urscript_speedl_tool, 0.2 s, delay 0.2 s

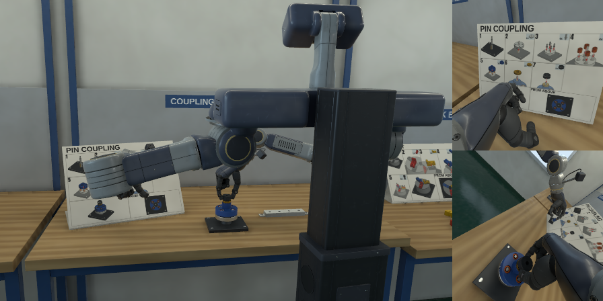R 15 434 1307, -2 100 0, -94 -2 -33, 16, tips 14 25 124, 15 67 125, 6 45 63, -10 42 56, -22 41 51. L -299 436 1285, 31 83 45, 83 0 -56, 27, tips 16 -18 106, 16 -76 108, 6 -43 74, -10 -40 66, -22 -39 60. Base. Camera 548, 1 20 98, 100 -3 0

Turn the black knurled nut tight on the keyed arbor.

speedl(in_tool([0.000, 0.000, 0.000, -0.01, -0.01, 1.34]), a=5) # right
rq_move(254) # right
set_thumb([0.000, 0.000, 0.000]) # right
set_index([0.000, 0.000, 0.000]) # right
set_middle([0.000, 0.000, 0.000]) # right
set_ring([0.000, 0.000, 0.000]) # right
set_little([0.000, 0.000, 0.000]) # right
speedl(in_tool([0.000, 0.000, 0.000, 0.00, 0.00, 0.00]), a=5) # left
rq_move(184) # left
set_thumb([0.000, 0.000, 0.000]) # left
set_index([0.000, 0.000, 0.000]) # left
set_middle([0.000, 0.000, 0.000]) # left
set_ring([0.000, 0.000, 0.000]) # left
set_little([0.000, 0.000, 0.000]) # left
set_base([0.000, 0.000, 0.00])
